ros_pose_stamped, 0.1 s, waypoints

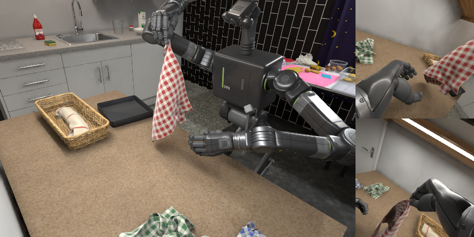R 488 -49 443, 31 26 -91, 91 20 37, 0, tips 15 43 125, 21 54 126, 5 46 125, -12 47 121, -28 49 110. L 481 133 140, -14 -92 -37, -99 15 0, 50, tips 14 -14 124, 21 -80 125, 4 -79 125, -12 -79 121, -28 -82 109. Base. Camera 1006 583 603, -59 -64 -50, -75 66 4
right_pose: {position: {x: 0.4880, y: -0.0493, z: 0.4429}, orientation: {x: 0.598, y: 0.774, z: 0.204, w: 0.046}}
right_gripper: {position: 0.0000}
right_thumb: {thumb_x: 0.0154, thumb_y: 0.0432, thumb_z: 0.1249}
right_index: {index_x: 0.0212, index_y: 0.0537, index_z: 0.1262}
right_middle: {middle_x: 0.0046, middle_y: 0.0463, middle_z: 0.1251}
right_ring: {ring_x: -0.0124, ring_y: 0.0466, ring_z: 0.1212}
right_little: {little_x: -0.0280, little_y: 0.0492, little_z: 0.1096}
left_pose: {position: {x: 0.4806, y: 0.1325, z: 0.1404}, orientation: {x: 0.540, y: -0.628, z: 0.367, w: 0.424}}
left_gripper: {position: 0.0505}
left_thumb: {thumb_x: 0.0144, thumb_y: -0.0139, thumb_z: 0.1239}
left_index: {index_x: 0.0211, index_y: -0.0796, index_z: 0.1251}
left_middle: {middle_x: 0.0038, middle_y: -0.0791, middle_z: 0.1254}
left_ring: {ring_x: -0.0122, ring_y: -0.0794, ring_z: 0.1215}
left_little: {little_x: -0.0276, little_y: -0.0819, little_z: 0.1094}
base: {forward: 0.0000, left: 0.0000, turn_left: 0.000}

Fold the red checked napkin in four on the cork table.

right_pose: {position: {x: 0.4894, y: -0.0496, z: 0.4423}, orientation: {x: 0.618, y: 0.758, z: 0.202, w: 0.050}}
right_thumb: {thumb_x: 0.0166, thumb_y: 0.0610, thumb_z: 0.1179}
right_index: {index_x: 0.0201, index_y: 0.0427, index_z: 0.1221}
right_middle: {middle_x: 0.0049, middle_y: 0.0423, middle_z: 0.1230}
right_ring: {ring_x: -0.0124, ring_y: 0.0475, ring_z: 0.1212}
left_pose: {position: {x: 0.4820, y: 0.1320, z: 0.1430}, orientation: {x: 0.546, y: -0.618, z: 0.375, w: 0.425}}
left_gripper: {position: 0.0445}
left_thumb: {thumb_x: 0.0154, thumb_y: -0.0179, thumb_z: 0.1239}
left_index: {index_x: 0.0211, index_y: -0.0772, index_z: 0.1251}
left_middle: {middle_x: 0.0038, middle_y: -0.0782, middle_z: 0.1254}
left_ring: {ring_x: -0.0122, ring_y: -0.0774, ring_z: 0.1215}
left_little: {little_x: -0.0276, little_y: -0.0799, little_z: 0.1094}
base: {forward: -0.0001, left: -0.0006, turn_left: 0.000}
